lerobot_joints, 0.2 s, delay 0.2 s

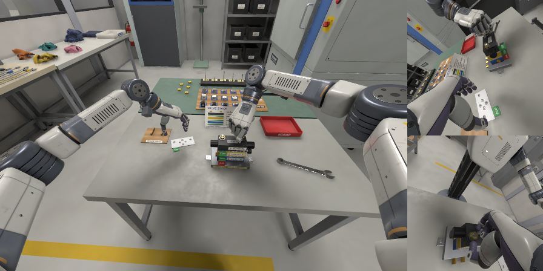R joints 98 30 -105 65 135 -97 -112, 555 -172 122, 0 -1 -100, -82 57 0, 14, tips 17 27 106, 17 68 108, 6 43 73, -10 41 63, -21 39 57. L joints 73 33 -65 80 91 -70 -30, 622 94 110, 0 0 -100, -33 94 0, 70, tips 15 -4 125, 21 -90 126, 4 -90 125, -12 -90 122, -27 -91 109. Torso joints 556. Base. Head -2 43. Camera 133 -4 533, 73 -3 -68, -4 -100 0
{"right_j1.pos": 97.9, "right_j2.pos": 29.7, "right_j3.pos": -105.1, "right_j4.pos": 64.8, "right_j5.pos": 134.9, "right_j6.pos": -97.3, "right_j7.pos": -111.8, "right_grip.pos": 15, "right_thumb_x.pos": 17.3, "right_thumb_y.pos": 26.6, "right_thumb_z.pos": 106.2, "right_index_x.pos": 17.1, "right_index_y.pos": 67.8, "right_index_z.pos": 107.8, "right_middle_x.pos": 6.3, "right_middle_y.pos": 43.4, "right_middle_z.pos": 72.7, "right_ring_x.pos": -10.0, "right_ring_y.pos": 40.7, "right_ring_z.pos": 63.3, "right_little_x.pos": -21.4, "right_little_y.pos": 39.0, "right_little_z.pos": 57.4, "left_j1.pos": 73.4, "left_j2.pos": 32.6, "left_j3.pos": -64.6, "left_j4.pos": 79.6, "left_j5.pos": 90.9, "left_j6.pos": -70.4, "left_j7.pos": -29.8, "left_grip.pos": 73, "left_thumb_x.pos": 15.2, "left_thumb_y.pos": -4.5, "left_thumb_z.pos": 124.5, "left_index_x.pos": 21.0, "left_index_y.pos": -89.7, "left_index_z.pos": 125.7, "left_middle_x.pos": 3.6, "left_middle_y.pos": -90.0, "left_middle_z.pos": 125.4, "left_ring_x.pos": -12.4, "left_ring_y.pos": -90.1, "left_ring_z.pos": 121.6, "left_little_x.pos": -27.2, "left_little_y.pos": -90.9, "left_little_z.pos": 108.6, "t1.pos": 555.7, "forward.pos": 0.0, "left.pos": 0.0, "turn_left.pos": 0.0, "pan.pos": -2.5, "tilt.pos": 42.9}

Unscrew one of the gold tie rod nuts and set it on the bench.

{"right_j1.pos": 103.1, "right_j2.pos": 46.1, "right_j3.pos": -109.4, "right_j4.pos": 86.8, "right_j5.pos": 133.1, "right_j6.pos": -61.7, "right_j7.pos": -65.0, "right_grip.pos": 15, "right_thumb_x.pos": 17.2, "right_thumb_y.pos": 26.4, "right_thumb_z.pos": 106.2, "right_index_x.pos": 16.9, "right_index_y.pos": 67.6, "right_index_z.pos": 107.8, "right_middle_x.pos": 6.3, "right_middle_y.pos": 43.7, "right_middle_z.pos": 74.3, "right_ring_x.pos": -10.0, "right_ring_y.pos": 41.2, "right_ring_z.pos": 64.7, "right_little_x.pos": -20.8, "right_little_y.pos": 38.7, "right_little_z.pos": 59.5, "left_j1.pos": 73.4, "left_j2.pos": 32.7, "left_j3.pos": -64.6, "left_j4.pos": 79.7, "left_j5.pos": 90.9, "left_j6.pos": -70.5, "left_j7.pos": -29.8, "left_grip.pos": 73, "left_thumb_x.pos": 15.3, "left_thumb_y.pos": -4.2, "left_thumb_z.pos": 124.5, "left_index_x.pos": 20.9, "left_index_y.pos": -89.9, "left_index_z.pos": 125.7, "left_middle_x.pos": 3.6, "left_middle_y.pos": -89.8, "left_middle_z.pos": 125.3, "left_ring_x.pos": -12.4, "left_ring_y.pos": -89.8, "left_ring_z.pos": 121.6, "left_little_x.pos": -27.3, "left_little_y.pos": -92.2, "left_little_z.pos": 108.5, "t1.pos": 555.4, "forward.pos": 0.0, "left.pos": 0.1, "turn_left.pos": 0.0, "pan.pos": -2.5, "tilt.pos": 42.9}
